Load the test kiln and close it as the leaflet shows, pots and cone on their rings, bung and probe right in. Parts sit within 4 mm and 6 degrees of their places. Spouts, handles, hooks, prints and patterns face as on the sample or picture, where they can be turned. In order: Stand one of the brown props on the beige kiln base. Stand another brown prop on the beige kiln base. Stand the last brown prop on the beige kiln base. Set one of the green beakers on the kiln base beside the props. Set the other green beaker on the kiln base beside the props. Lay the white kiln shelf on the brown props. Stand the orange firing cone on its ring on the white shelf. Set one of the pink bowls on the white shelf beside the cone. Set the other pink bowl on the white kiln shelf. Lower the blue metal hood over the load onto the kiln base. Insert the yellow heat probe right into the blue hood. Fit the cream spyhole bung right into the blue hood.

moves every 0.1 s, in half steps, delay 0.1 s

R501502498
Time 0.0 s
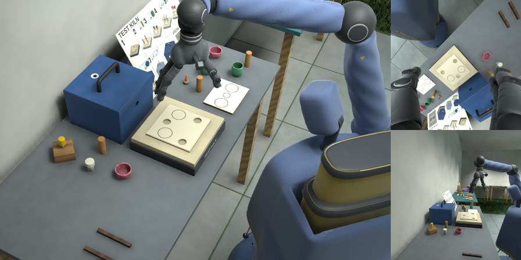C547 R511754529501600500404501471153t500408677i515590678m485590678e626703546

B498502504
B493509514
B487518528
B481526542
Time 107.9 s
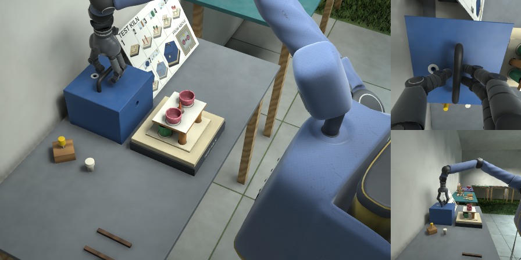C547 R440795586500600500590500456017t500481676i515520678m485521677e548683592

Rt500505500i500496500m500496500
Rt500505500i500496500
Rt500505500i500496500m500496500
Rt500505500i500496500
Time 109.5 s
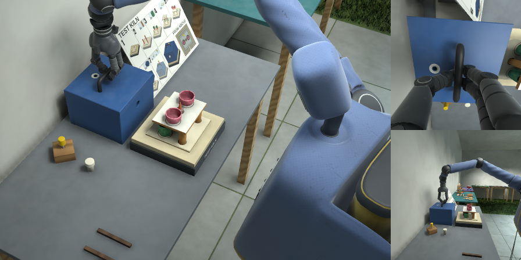C547 R440793586501600500590499456000t500496675i515505676m485506676e549682592

R502426496
R500418496
R499414497
R502408494e500460463
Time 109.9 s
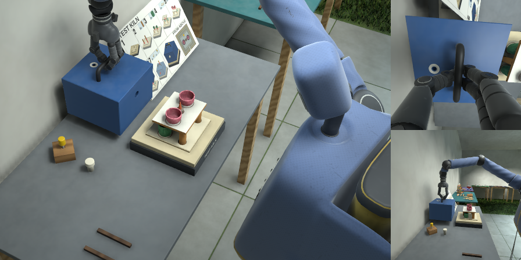C547 R440779586500600500590500456000t500496675i515505676m485506676e551675588

R505400489e505440446
R509398478e507434440
R513400462e510442448
R520414450e514450456
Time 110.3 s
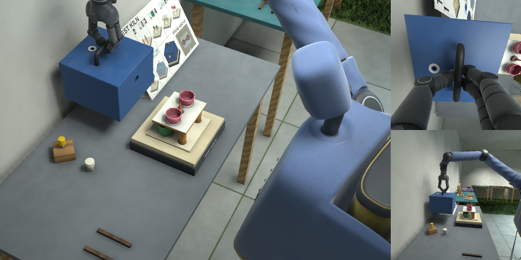C547 R441759583500600500590500456000t500496675i515505676m485506676e554664579

R525424439e521442448
R531432430e529444451
R538440423e531456467
R548450429e538464485
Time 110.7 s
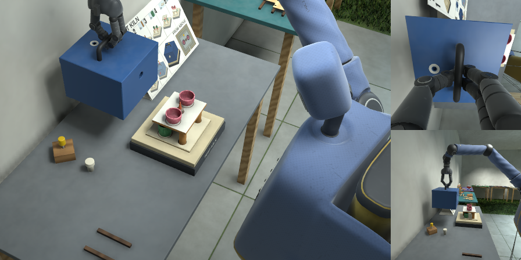C547 R447745570500600501590501456000t500496675i515505676m485506676e560651571

R562458437e548468498
R576466451e559474513
R587478466e569480526
R594490482e574486535
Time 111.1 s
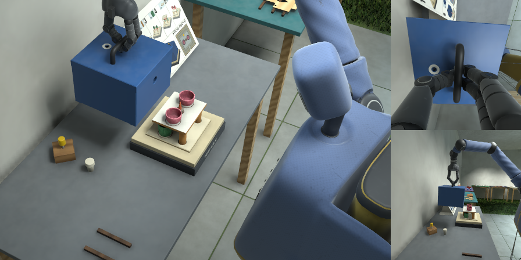C547 R461738558499600501590501456000t500496675i515505676m485506676e572645572

R595498494e576494537
R595502500e577498540
R594504502e576500537
R589502499e573500532
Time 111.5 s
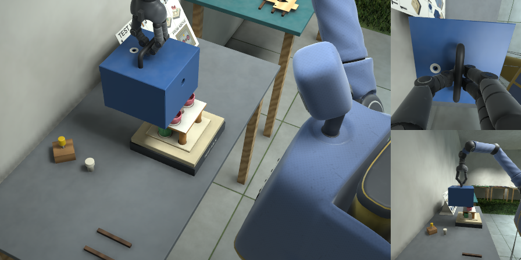C547 R482740557499600501590501456000t500496675i515505676m485506676e590643581

R581502498e567502527
R567500499e556502523
R556500499i500482491e547502517
R544498498e537502511
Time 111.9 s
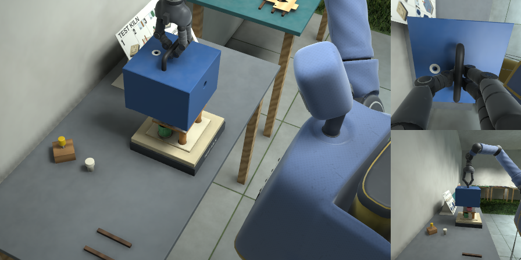C547 R499742557499600500590501456000t500496675i515505676m485506676e605644588

R531496498e526502506
R519492497e516500502
Re507496499
hold
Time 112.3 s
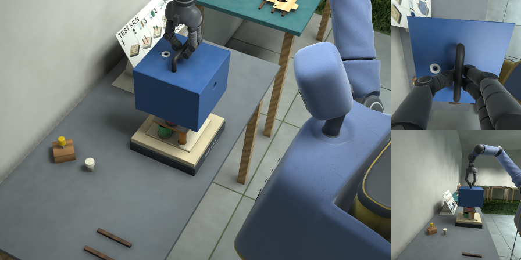C547 R505743558500600500590500456000t500496675i515505676m485506676e611645591

hold
hold
R499502497e497502503
R496514498e493506508
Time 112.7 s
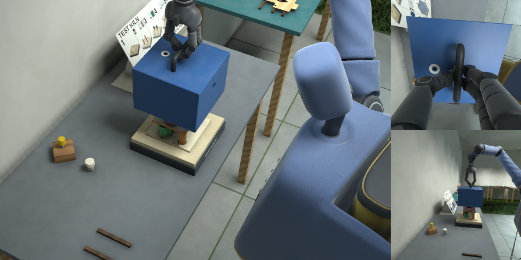C547 R505743558500600500590500456000t500496675i515505677m485506676e611645591

R496524500e489510511
R496528498e490512513
R500536496e489516515
R500544496e489520517
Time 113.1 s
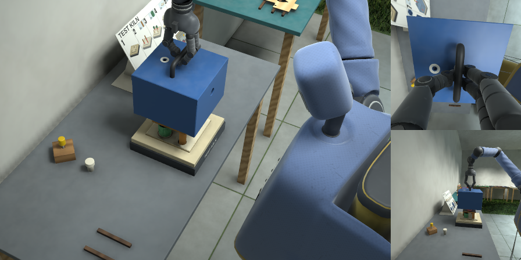C547 R504750558500600500590500456000t500496675i515505677m485506676e609647593

R502550496e487522521
R502550496e487522521
R501548498e485524520
R501546498e486524518
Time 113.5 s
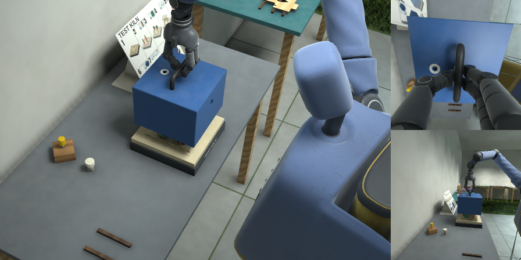C547 R504763558501600500590500456000t500496675i515505677m485506676e605653598

R500542496e488520514
R500536496e488516513
R502526496e492514510
R502514496e495508507
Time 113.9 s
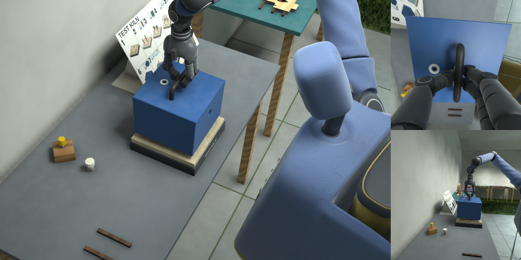C547 R504774558501600500590500456000t500496675i515505677m485506676e602658601

R502502496e499504502
Re503500499
hold
hold
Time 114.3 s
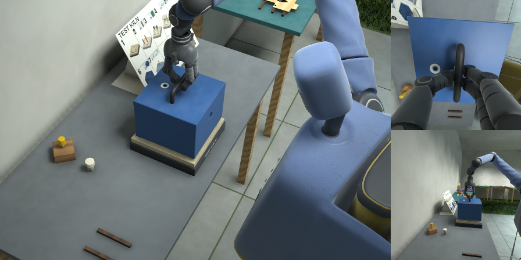C547 R504776558500600500590500456000t500496675i515505677m485506676e601659603

hold
hold
R501496498
R501502498
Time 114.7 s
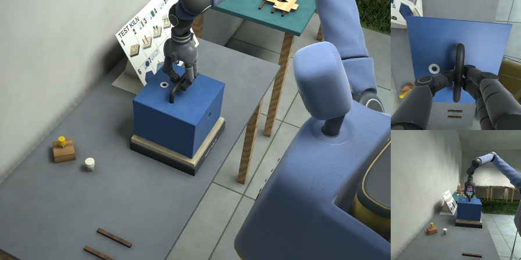C547 R504776558500600500590500456000t500496675i515505677m485506676e601659603

R499506497e495504502
R499504497e496502500
hold
hold
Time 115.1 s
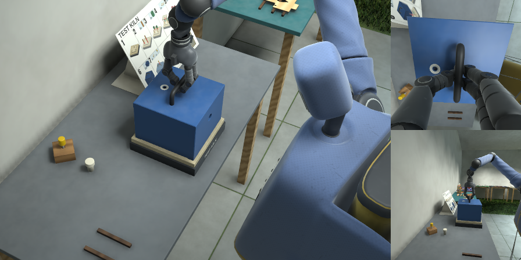C547 R504779558500600500590500456000t500497675i515505677m485506676e600660603

R502494496
hold
R502492496
R502486494
R500482494
R500488494
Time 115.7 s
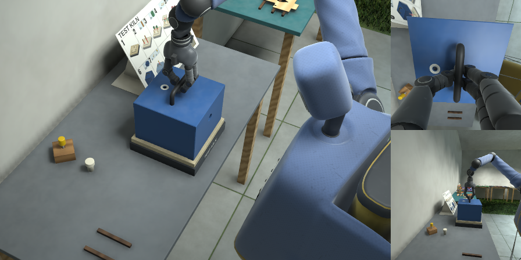C547 R504778558500600500590500456000t500497675i515505677m485506676e600660603

R500498496e496500498
R500500496e497500501
hold
hold
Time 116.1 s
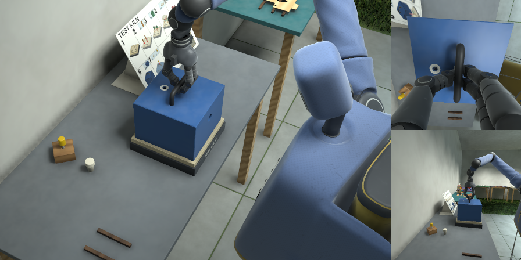C547 R504779558500600500590500456000t500497675i515505677m485506676e599660603

hold
R502504496t500512494i500490496m500491496
Rt500500499i500499500m500499500
R501500498t500492501i500506501m500506501
Rt500484501i500515501m500516501
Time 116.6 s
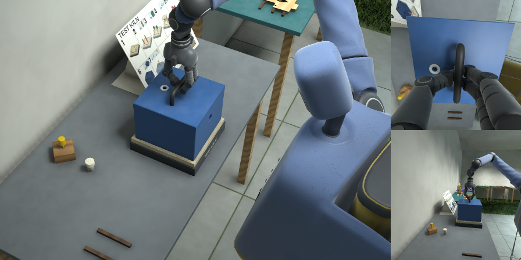C547 R504779558500600500590500456000t500496675i515506677m485506676e599661604

Rt500477501i500521501m500522501
Ri500518501m500517501
Rt500489500
hold
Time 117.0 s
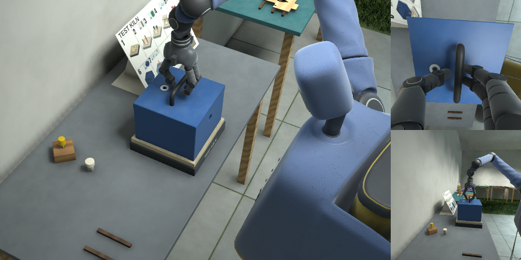C547 R504779558500600500590500456028t500474676i515524678m485525678e599661604

hold
hold
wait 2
R500482496e510488491
R500462496e517478485
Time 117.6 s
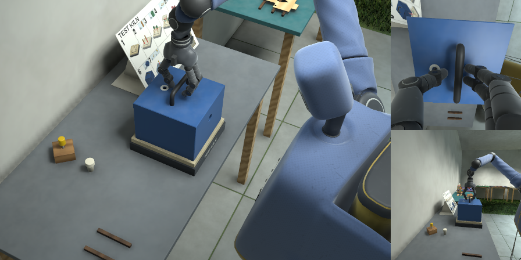C547 R504779558500600500590500456036t500470676i515528678m485528678e599661604

R502446496e521476485
R497444497500502500500e518476483
R473456491500504500500
R442472483500508500500t500499500i500501499m500501500
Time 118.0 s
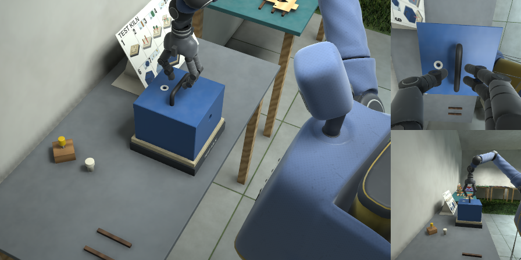C547 R504769558500600500590500456036t500470676i515529678m485528678e603656600

R415490476500512500500
R401504473500512500500i500501500m500501500e409502465
R397514473500512500500e404506461
R398518474502514501500
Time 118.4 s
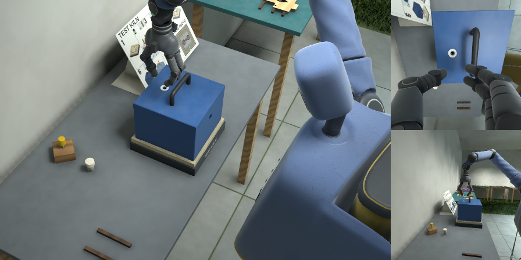C547 R487766554501600499586499449037t500469676i515529678m485529678e588654593

R400526474501514503500
R400532474501512503500
R404542476501512503500
R405550474501512503500e410538466
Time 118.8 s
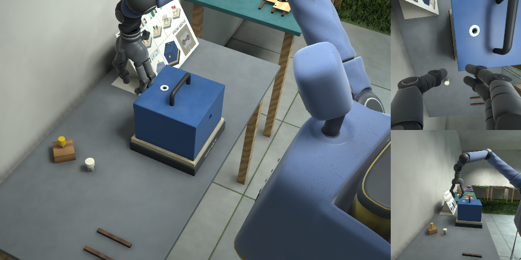C547 R465771549501600500581499441038t500469676i515530678m485529678e567659585

R407554475501514503500e412540462
R408554476501514503500
R410554476501512503500
R408554476501512503500
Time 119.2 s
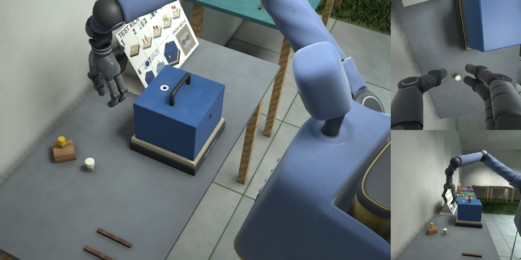C547 R444782544501600500574499433038t500469676i515530678m485529678e547667577

R407554475501512503500
R408554477501514503500
R408554477501514503500
R410556476501512503500
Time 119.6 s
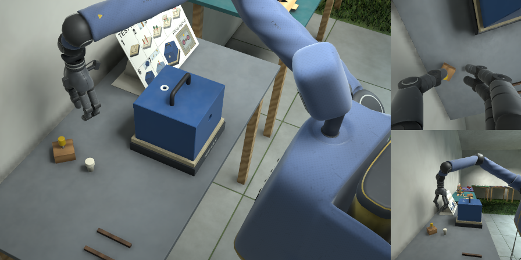C547 R424793539501600500567499426038t500469676i515530678m485529678e528680566

R424560480501512503500
R440564484501512503500e447560455
R464556492501508503500
R484544496501504503500
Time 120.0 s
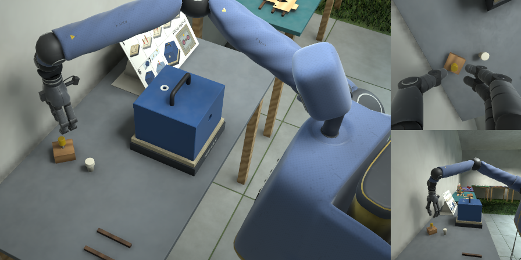C547 R407806535501600499560499420038t500469676i515530678m485529678e514693554

R497522501
R502508501501502503500
hold
hold
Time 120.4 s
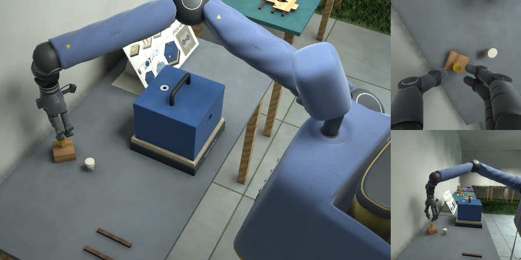C547 R404811534500600500558500419038t500469676i515530678m485529678e512697553

hold
hold
R503502499
R504500500
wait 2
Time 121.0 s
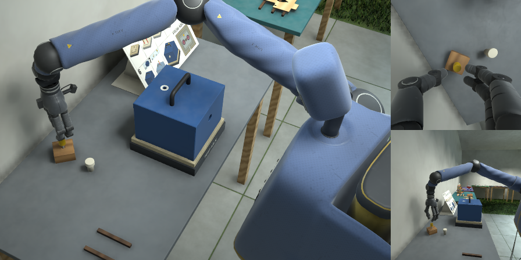C547 R405812535500600500558500419038t500469676i515530678m485529678e512697554

hold
R501510498
R500520496t500503500i500496500m500496500
R500530496t500504500i500495500m500495500
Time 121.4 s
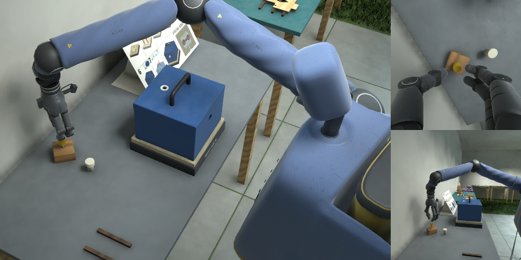C547 R405812535500600500558500419038t500469676i515530678m485529678e512697554

R499534497t500504500i500495500
R501536498t500504500i500495500m500495500
R501534498t500504500i500495500m500495500
R501526498t500504500i500495500m500495500
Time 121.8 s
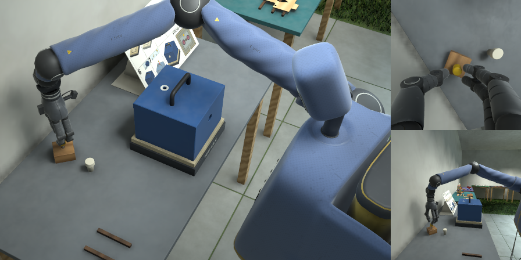C547 R404819534500600500558500419028t500474676i515524678m485524678e510702555

R503518499t500504500i500495500m500495500
R503510499t500504500i500495500m500495500
Rt500504500i500495500m500495500
Rt500504500i500495500m500495500
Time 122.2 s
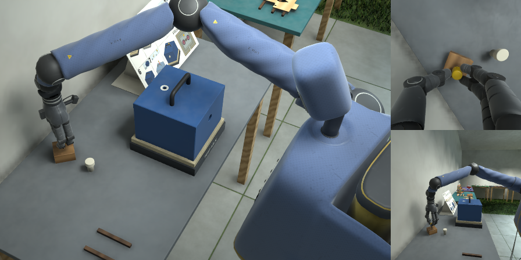C547 R404823534500600500558500419017t500479676i515518678m485518678e510704555

Rt500502499i500498499m500498499
R501498498t500507497i500494497m500495497
R501484498t500513495i500490496m500491496
R503464499t500515494i500489496m500489496
R503448499
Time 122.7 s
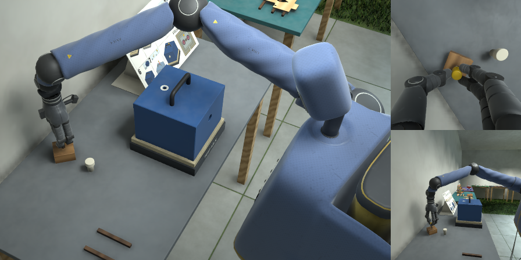C547 R404822534500600500558500419013t500481676i515516678m485515677e510704555

R503440499500502500500i500488495m500489496
R501430498500510500500
R504420500500518500500e511460485
R524412505500524500500e523450501
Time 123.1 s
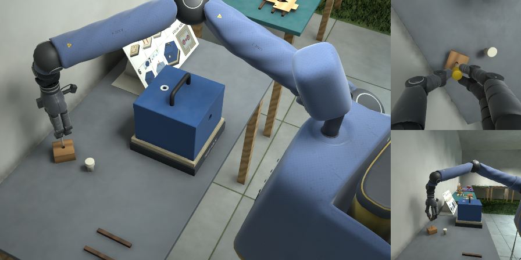C547 R404809534500600500556500417012t500481676i515516678m485515677e512697554

R547414513500528500500e537448526
R567426521498530499500e551452551
R581440529499530497500e566444555
R589448530499528497500e572440551
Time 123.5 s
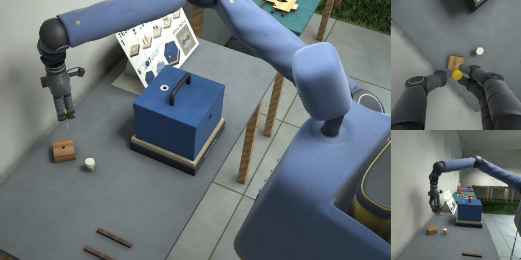C547 R413791537499600500538501407012t500481676i515516678m485515677e522685560

R591448526499528497500e573448554
R591446526499530497500e573456554
R590448528499530497500e577444538
R588448527499528497500e580446532
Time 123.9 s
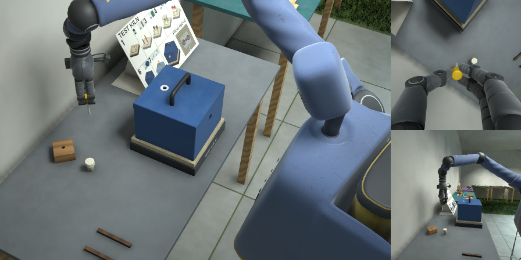C547 R432779544499600500516500401012t500481676i515516678m485515677e539672573

R588446527499528497500e579460539
R589450530501530498500e582458531
R592454529501530498500e586450522
R595460528499530497500e587462529
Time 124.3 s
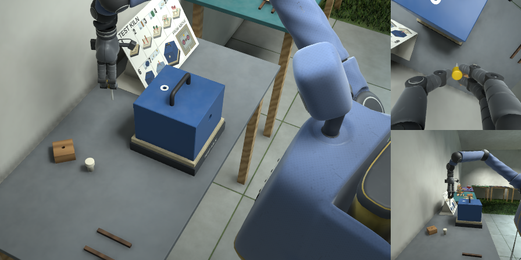C547 R451767551499600500494500400012t500481676i515516678m485515677e558661581

R597470531499530497500e585480541
R599482532499528497500e584492547
R599490532499528497500e590482533
R596496530499528497500e589476519
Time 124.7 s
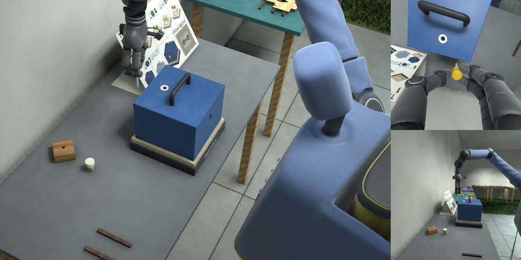C547 R472760558499600500473500404012t500481676i515516678m485515677e579655590

R585498524499524497500e578486521
R559508515501518498500
R532518511501512498500
R512514503499506497500
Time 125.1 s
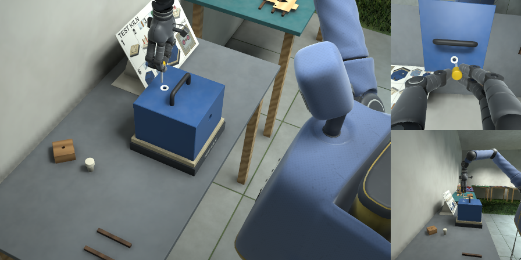C547 R490760563499600500456500410012t500481676i515516678m485515677e596653595

hold
R500502496501500498500
hold
R502502496
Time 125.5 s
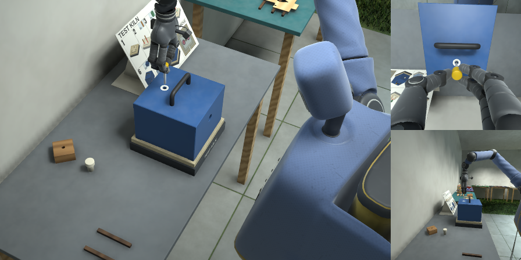C547 R492761564500600500453500412012t500481676i515516678m485515677e597654596

R502512496502500501500
R502524496
R500526496
R500524496
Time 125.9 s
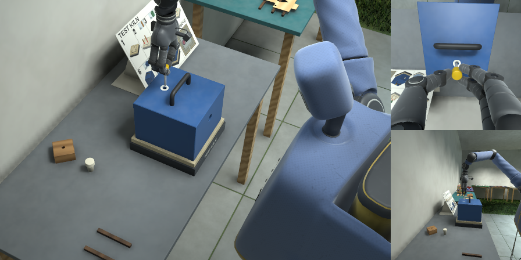C547 R492764564500600501453500412012t500481676i515516678m485515677e596655597

R500526496501500503500
R502530496e496512509
R502542496500500500500e491516511
R501552498e486524514
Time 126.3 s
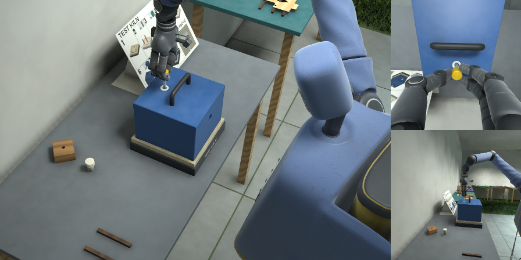C547 R492769564499600501453500412012t500482676i515516678m485515677e595657599

R499548497
R499538497
R502530496
R503524497t500510496i500492497m500492497
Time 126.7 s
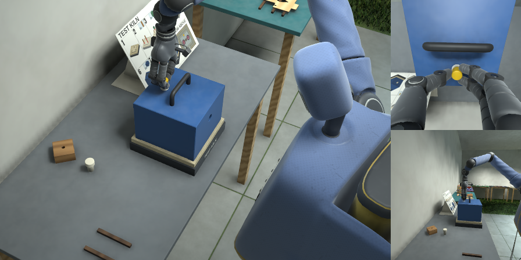C547 R492778564499600501453500412012t500482676i515516677m485515677e592662602

R501514498t500504499i500497499m500497499
Rt500499500i500501500m500501500
R502506496t500498500i500502500m500502500
Rt500497500i500503500m500503500
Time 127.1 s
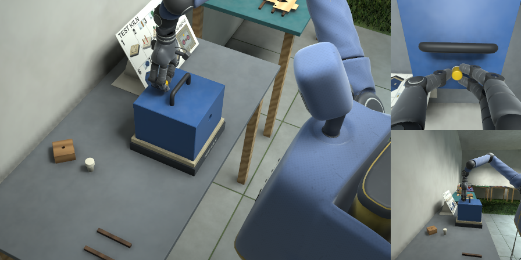C547 R492781564499600501453500412013t500481676i515517678m485516677e591663603

Rt500496500i500504500m500504500
Rt500490500i500510500m500510500
Rt500489500i500512500m500510500
Rt500490501i500511501m500507501
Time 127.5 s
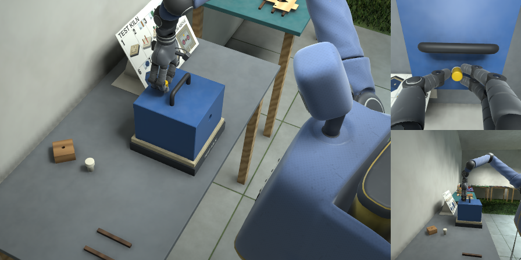C547 R492782564499600501453500412023t500476676i515521677m485521677e591663603

Rt500497501i500507501m500502501
Ri500503500
Rt500507499i500495499m500495499
Rt500513496i500488497m500490497
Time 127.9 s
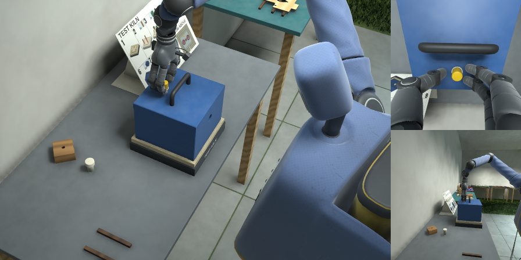C547 R492781564499600501453500412040t500468677i515531678m485528678e591663603

Rt500515495i500486497m500489496
Rt500497501i500502501m500504501
hold
Rt500491503m500509502
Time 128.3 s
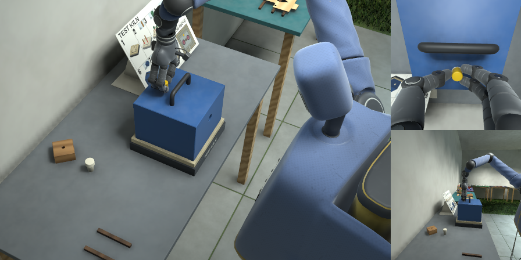C547 R492782564499600501453500412018t500479673i515520676m485520676e591663603

Ri500503501m500504501
hold
Rt500499501
hold
R501494498
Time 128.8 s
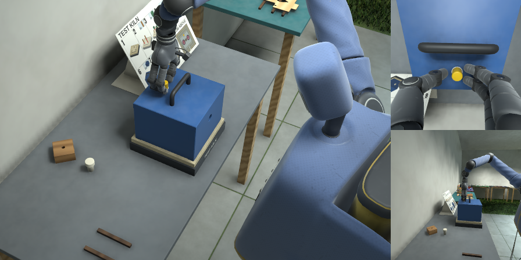C547 R492781564499600501453500412035t500471677i515527678m485528678e591663603

R501482498
R502472496
R502468496t500501500e509482489
R491470490e498480484
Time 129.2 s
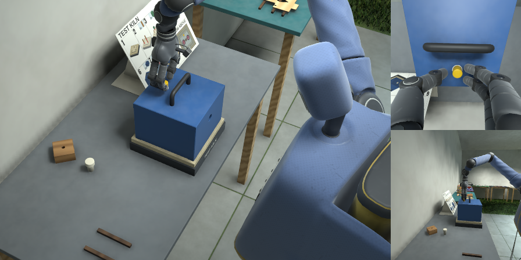C547 R492777564499600501453500412035t500470677i515528678m485528678e592662602

R473476476e476486479
R451486461t500495500i500505500m500505500e451492471
R429496445e427498462
R418504436500502500500e414502456
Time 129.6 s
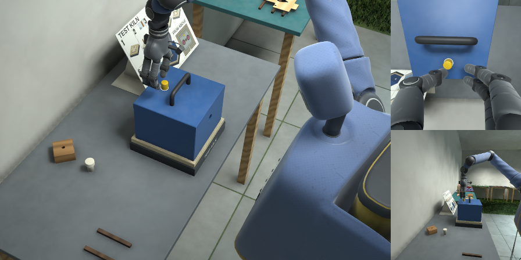C547 R484772558499600501453500412039t500469677i515530678m485530678e588658597

R417506434i500502500e411504453
R417506434e414506452
R419510434
R421522435
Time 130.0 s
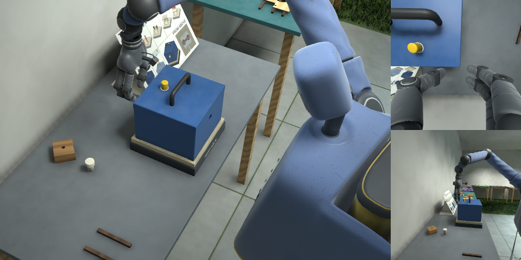C547 R466774545500600501452501412044t500466677i515533678m485533678e568659586

R422534438
R425548441500502500500e417534455
R431560446e420538457
R440572452e427546468
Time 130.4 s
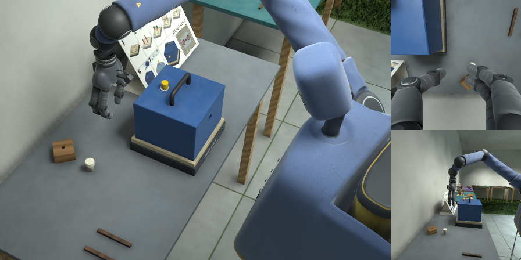C547 R449782532501600501451501413045t500466677i515533678m485533678e549664576

R446582457e432554477
R451586461e436558478
R454588464e440562478
R459590468499502502500e446562480
